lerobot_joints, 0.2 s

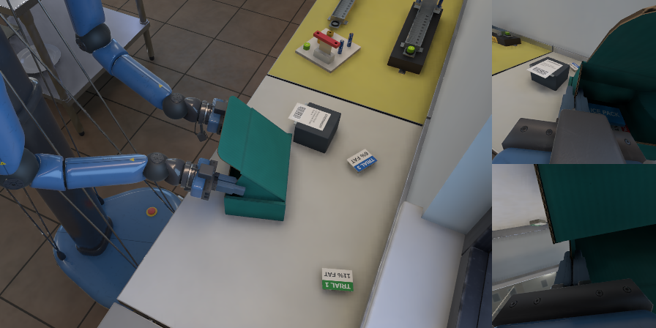R joints -22 -15 93 -89 -23 95, 521 -130 970, 98 -2 -20, 3 100 1, 7. L joints -29 -13 91 -87 -29 94, 523 93 970, 98 1 -21, 1 -100 2, 7. Torso joints 816. Base. Camera 613 -728 1900, -8 59 -81, 99 13 0
{"right_j1.pos": -22.3, "right_j2.pos": -15.5, "right_j3.pos": 92.9, "right_j4.pos": -89.4, "right_j5.pos": -23.2, "right_j6.pos": 95.2, "right_grip.pos": 7, "left_j1.pos": -29.1, "left_j2.pos": -13.1, "left_j3.pos": 91.2, "left_j4.pos": -86.5, "left_j5.pos": -29.0, "left_j6.pos": 93.8, "left_grip.pos": 7, "t1.pos": 816.4, "forward.pos": 0.0, "left.pos": 0.0, "turn_left.pos": 0.0}

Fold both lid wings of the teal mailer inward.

{"right_j1.pos": -22.5, "right_j2.pos": -14.6, "right_j3.pos": 86.4, "right_j4.pos": -112.5, "right_j5.pos": -25.8, "right_j6.pos": 118.9, "right_grip.pos": 0, "left_j1.pos": -29.7, "left_j2.pos": -12.2, "left_j3.pos": 85.0, "left_j4.pos": -104.8, "left_j5.pos": -31.2, "left_j6.pos": 112.4, "left_grip.pos": 0, "t1.pos": 816.4, "forward.pos": -0.1, "left.pos": 0.1, "turn_left.pos": 0.0}
